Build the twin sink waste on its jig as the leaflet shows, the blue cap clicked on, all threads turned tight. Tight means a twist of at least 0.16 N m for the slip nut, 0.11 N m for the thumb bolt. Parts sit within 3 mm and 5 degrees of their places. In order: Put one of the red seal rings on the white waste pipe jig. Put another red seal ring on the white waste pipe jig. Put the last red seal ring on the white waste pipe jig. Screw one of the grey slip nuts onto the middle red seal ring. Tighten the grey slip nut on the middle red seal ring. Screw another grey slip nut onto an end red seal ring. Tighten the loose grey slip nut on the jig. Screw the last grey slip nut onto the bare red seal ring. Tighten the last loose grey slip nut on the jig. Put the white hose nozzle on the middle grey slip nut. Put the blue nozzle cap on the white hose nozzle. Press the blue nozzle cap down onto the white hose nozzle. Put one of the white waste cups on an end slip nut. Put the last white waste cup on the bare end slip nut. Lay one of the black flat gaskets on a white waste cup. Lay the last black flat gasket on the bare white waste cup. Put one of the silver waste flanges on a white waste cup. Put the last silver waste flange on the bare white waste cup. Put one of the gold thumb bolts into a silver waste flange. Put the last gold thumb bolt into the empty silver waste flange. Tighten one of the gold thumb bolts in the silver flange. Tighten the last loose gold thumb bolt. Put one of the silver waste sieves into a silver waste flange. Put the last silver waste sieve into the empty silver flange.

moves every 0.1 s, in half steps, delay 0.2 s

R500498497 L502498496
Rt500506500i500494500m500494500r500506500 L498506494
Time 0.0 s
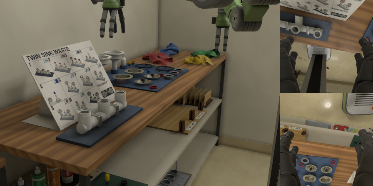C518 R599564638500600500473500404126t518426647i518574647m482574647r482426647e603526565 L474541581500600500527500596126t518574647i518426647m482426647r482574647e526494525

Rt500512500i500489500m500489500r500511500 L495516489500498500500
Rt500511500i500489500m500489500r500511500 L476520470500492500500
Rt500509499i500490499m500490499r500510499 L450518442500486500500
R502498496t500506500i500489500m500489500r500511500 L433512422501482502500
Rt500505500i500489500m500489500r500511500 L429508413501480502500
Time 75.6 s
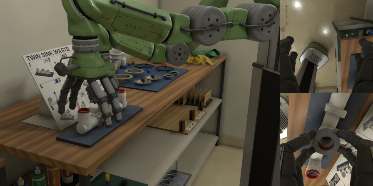C518 R467598538500600500400500509040t519472646i518528646m482529646r482471646e536558566 L471570429500600500418500557126t518574647i518426647m482426647r482574647e541521460

R503498501500460500500t500498500i500502500m500502500r500498500
R503498501500434500500t500495500i500505500m500505500r500495500
R503498501500414500500t500495500i500505500m500505500r500495500
R501498502500402500500
R503498501500396500500t499498500
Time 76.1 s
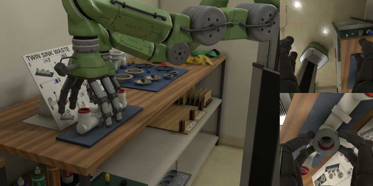C518 R467598538500600500406500465051t519467646i518533646m482533646r482466646e536557566 L471570429500600500418500557126t518574647i518426647m482426647r482574647e541521460

R503500503500396500500
R503498501500396500500
R503498501500396500500
R503498501500396500500
R503500501500396500500
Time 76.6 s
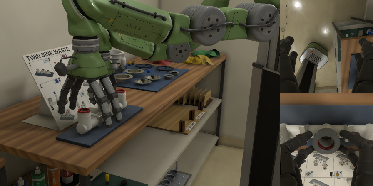C518 R467598538500600500477500403054t518465646i518535646m482535646r482464646e537555566 L471570429500600500418500557126t518574647i518426647m482426647r482574647e541521460

R501498502500396500500
R503498501500396500500
R503498501500396500500
R503498501500396500500
R503498501500396500500
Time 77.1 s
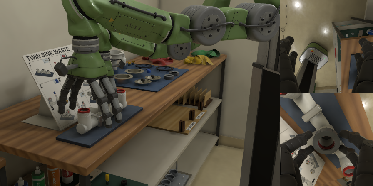C518 R467598538500600500567500426054t518465646i518535646m482535646r482464646e537552567 L471570429500600500418500557126t518574647i518426647m482426647r482574647e541521460

R503500501500396500500
R503498501500396500500
R503498501500396500500
R503498501500396500500
R501498502498394501500
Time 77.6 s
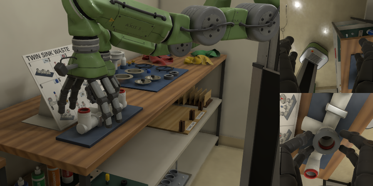C518 R467598538500600500600500505054t518465646i518535646m482535646r482464646e538549567 L471570429500600500418500557126t518574647i518426647m482426647r482574647e541521460

R501498502498396501500
R503498501500396500500
R503498501501396502500
R503498501500396500500
R503500501500396500500
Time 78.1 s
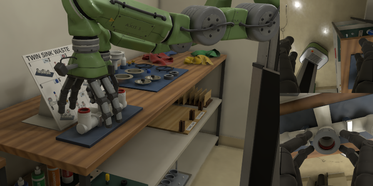C518 R467598538500600500543500590054t518465646i518535646m482535646r482464646e539545567 L471570429500600500418500557126t518574647i518426647m482426647r482574647e541521460

R503498501500396500500
R503498501500396500500
R501498502500398500500
R501500502500412500500
R503498501498432501500t500502500i500498500m500498500r500503500
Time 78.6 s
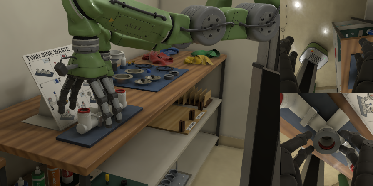C518 R467598538500600500449500586054t518465646i518535646m482535646r482464646e539541567 L471570429500600500418500557126t518574647i518426647m482426647r482574647e541521460

R503498501498456501500t500504500i500496500m500495500r500505500
R503498503500478500500t500504500
R503498501500492500500t500504500i500496500m500495500r500505500
R503500501500498500500t500504500i500496500m500495500r500505500
Rt500504500i500496500m500495500r500505500
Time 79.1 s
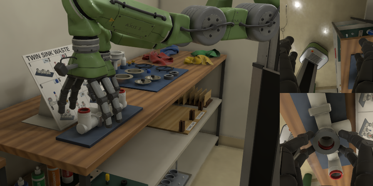C518 R467598538500600500422500562046t518469646i518531646m482531646r482469647e539540567 L471570429500600500418500557126t518574647i518426647m482426647r482574647e541521460

Rt500501500i500499500m500499500r500501500
R501498502500504500500t500503499i500495499m500494498r500507498
R501498502500522500500t500508498i500488497m500487496r500513496
R503498501500546500500t500511497i500484496m500483495r500517495
R503498501500574500500m500484496e497494499 Le497500499
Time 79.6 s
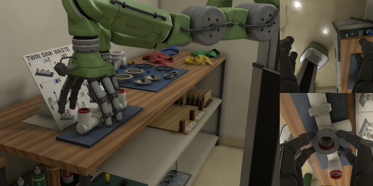C518 R467598538500600500426500567040t518472646i518528646m482528646r482472646e539540567 L471570429500600500418500557126t518574647i518426647m482426647r482574647e541521460

R503498501500596500500
R503498501501606502500
R503498501501610502500
R502498499500610500500
R500498500500610500500
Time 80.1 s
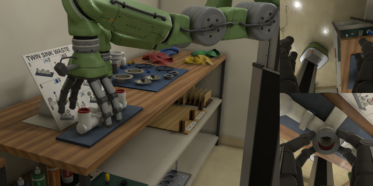C518 R467598538500600500503500600039t518472646i518527646m482527646r482472646e539542567 L471570429500600500418500557126t518574647i518426647m482426647r482574647e541521460

R501498502500610500500
R503498501500608500500
R503498501500608500500
R500498500500608500500
R501498502500610500500
